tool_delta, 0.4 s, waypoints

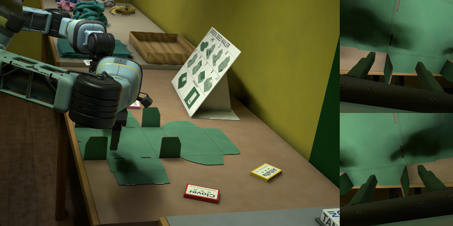R -101 585 1306, -7 97 23, 27 24 -93, 87. L -160 585 1513, 7 97 -22, 27 -23 -93, 86. Base. Camera 660, 4 36 93, 99 -12 0

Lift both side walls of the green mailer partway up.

R535597504481499500520 L535403504519500500520 B500500500
